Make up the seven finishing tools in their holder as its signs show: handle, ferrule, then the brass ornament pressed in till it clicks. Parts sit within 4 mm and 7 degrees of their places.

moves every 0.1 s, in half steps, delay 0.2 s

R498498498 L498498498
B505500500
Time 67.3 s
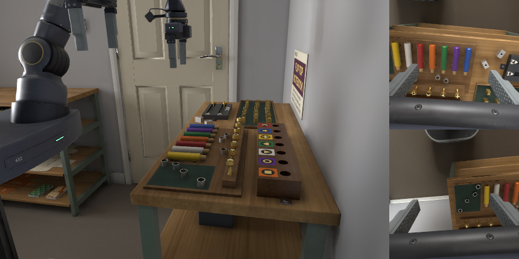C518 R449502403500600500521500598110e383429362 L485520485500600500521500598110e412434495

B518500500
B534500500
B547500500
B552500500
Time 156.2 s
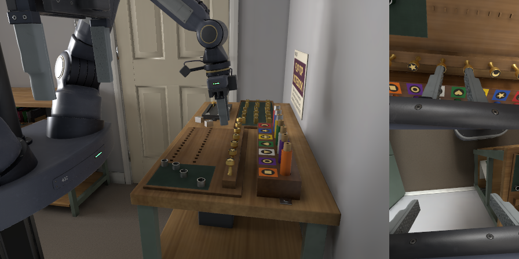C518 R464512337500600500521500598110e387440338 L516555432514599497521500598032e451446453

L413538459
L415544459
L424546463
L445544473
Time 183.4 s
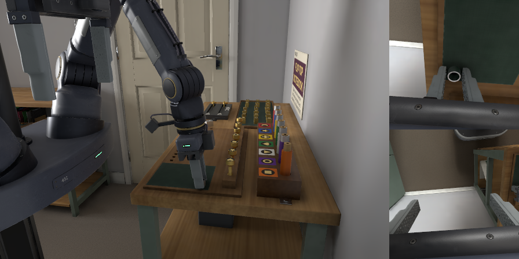C518 R464512336500600500521500598110e387440338 L501579394514599497521500598019e456459427

L500494502
L502474502
L510448500499500496500
L532426497497500486500
L556420496495500479500
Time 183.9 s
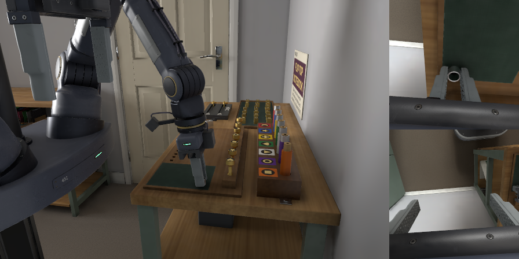C518 R464512336500600500521500598110e387440338 L501577394514599497521500598018e456458428

L574426494494500475500
L587430493494500473500
L592438492494500473500
L596442489494500471500
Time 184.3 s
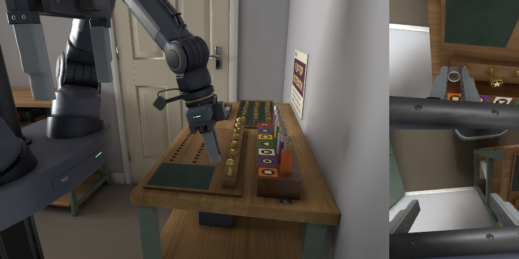C518 R464512337500600500521500598110e387440338 L512561393527596494521500598018e450452432

L598454489494500471500
L598462489494498475500
L583474488496500482500
L558486492497500488500
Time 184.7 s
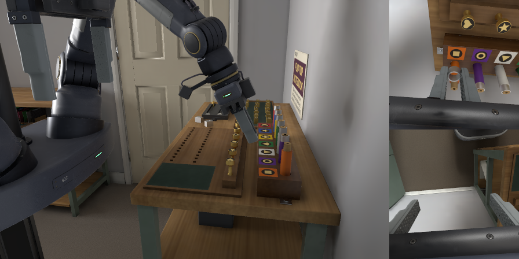C518 R464512336500600500521500598110e387440338 L532550391545589490521500598018e451453432

L530494496
L508498500
hold
L498500502
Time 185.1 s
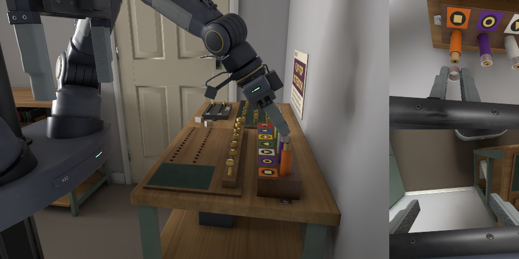C518 R464512336500600500521500598110e386440338 L546546389553584489521500598018e456457430

L498502502
L497516503
L497528505
L499524504
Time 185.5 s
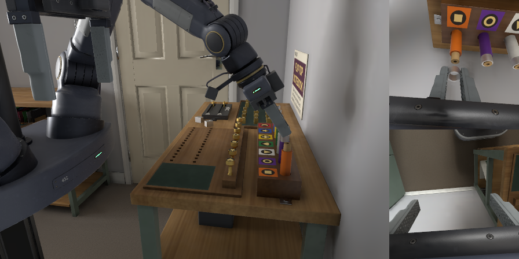C518 R464512337500600500521500598110e386440338 L546547389554584489521500598018e456457429

L500512502
L502504500
L506500499
L506500501500500502500
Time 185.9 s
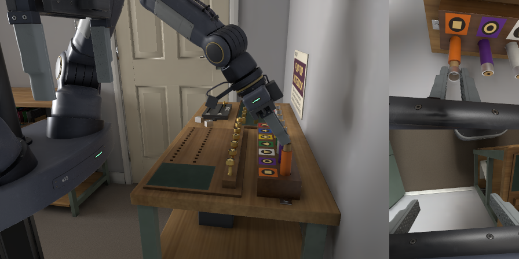C518 R464512336500600500521500598110e387440338 L546551389553584489521500598018e457459428

L504500501501500504500
L502502500503500516500
L500502500506500529500
L498502502508500537500
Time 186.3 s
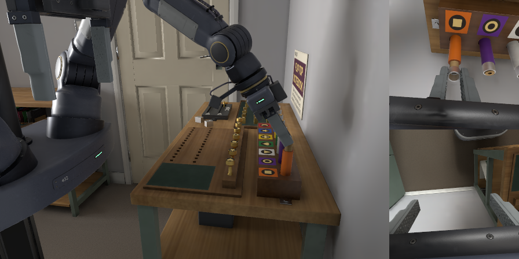C518 R464512337500600500521500598110e386440338 L547552388551585489520500598018e459460428

L497504503506502538500
L497506503506502538500
L497506503508500535500
L497508503505500523500
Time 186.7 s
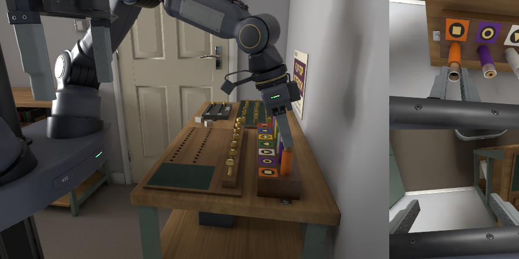C518 R464512336500600500521500598110e386440338 L547553389527596494521500598018e468467431

L497510503
L497510503
L496508501
hold
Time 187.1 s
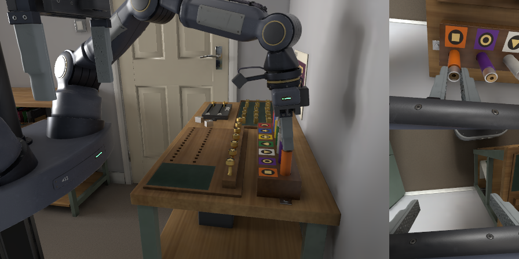C518 R464512336500600500521500598110e386440338 L547555389513599497521500598018e475476430

hold
L498502502500500500514
hold
hold
hold
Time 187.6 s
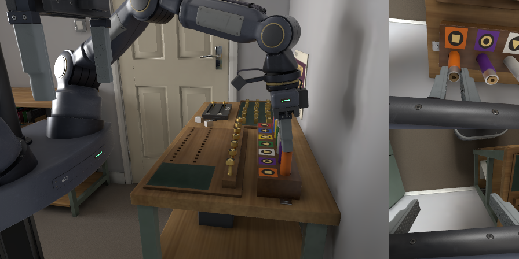C518 R464512337500600500521500598110e386440338 L547556389513599497521500598018e475477430

L497494503
L481480506
L464464514500500498500
L451460537499500496500
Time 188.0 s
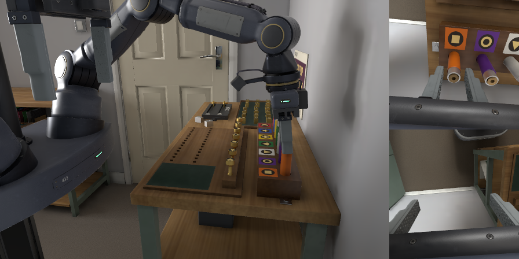C518 R464512336500600500521500598110e386440338 L546556389513599497521500598032e475476430

L446468561499500494500
L448482581499500494500
L453496586499500494500
L459510593499498494500
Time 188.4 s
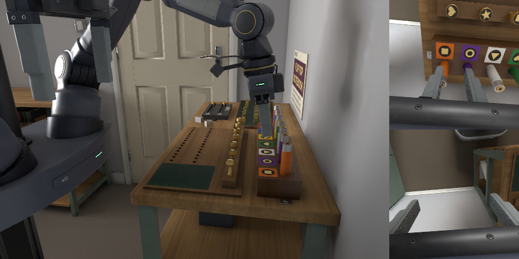C518 R464512337500600500521500598110e386440338 L536549398517599496521500598032e466462437

L462522590499498494500
L469538582499500494500
L473550575
L482552551499500496500
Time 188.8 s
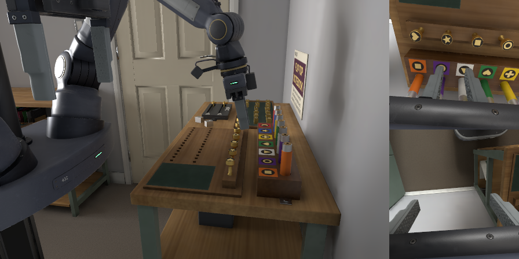C518 R464512337500600500521500598110e387440338 L528552417521598495520500598032e458452449

L491546524
L496526509
L497510503
hold
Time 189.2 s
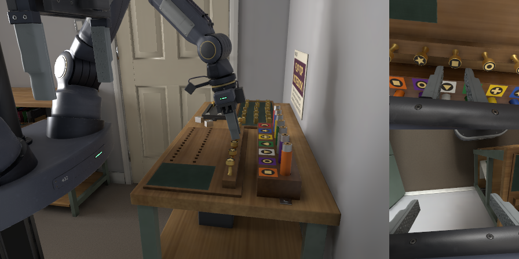C518 R464512337500600500521500598110e387440338 L525562426524597494521501598032e459451454

L498498500
L500500500
L500518500
L498536500502500500500
L498542500
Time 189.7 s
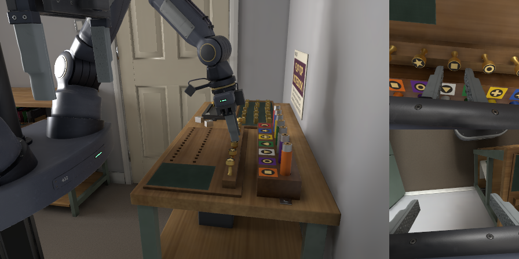C518 R464512337500600500521500598110e387440338 L525563426524597495521500598032e460452453

L498532500
L498518502
hold
hold
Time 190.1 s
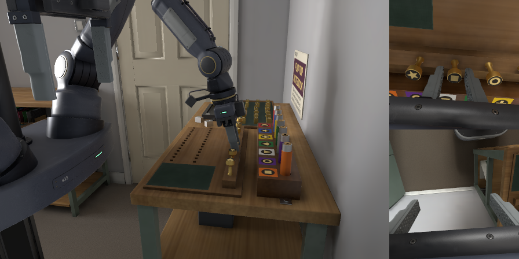C518 R464512337500600500521500598110e387440338 L525571425524597496521499598032e463455450

L498498500500500500478
hold
hold
hold
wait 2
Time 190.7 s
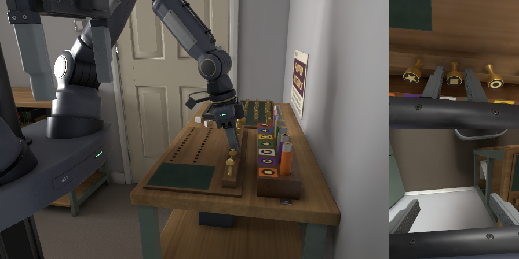C518 R464512337500600500521500598110e387440338 L525571426524597496521499598025e464456450

L498494500
L500472498
L503444493
L517426474
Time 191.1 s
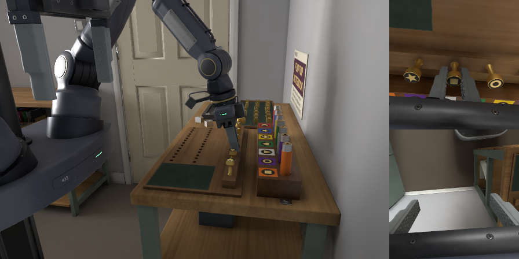C518 R464512337500600500521500598110e387440338 L525571425523597496521499598019e464456450

L530422450
L541428434
L545436425
L548444418
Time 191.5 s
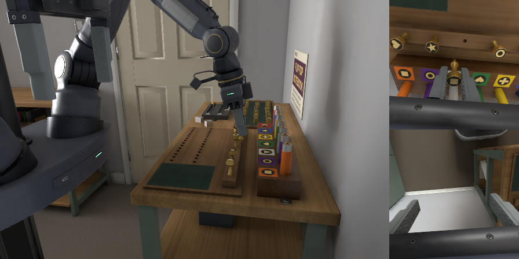C518 R464512337500600500521500598110e386440338 L530555418524597496521499598019e460452451

L550450418
L550458418
L550468418
L539488434
